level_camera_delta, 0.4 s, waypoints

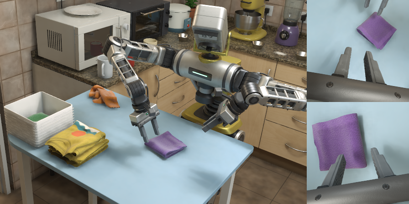R 42 835 1332, 33 94 -6, -70 20 -68, 50. L 238 723 1236, -62 76 17, 27 0 96, 26. Base. Camera 906, 3 46 89, 100 -6 0

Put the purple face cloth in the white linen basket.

R523545495500501500500 B500500500
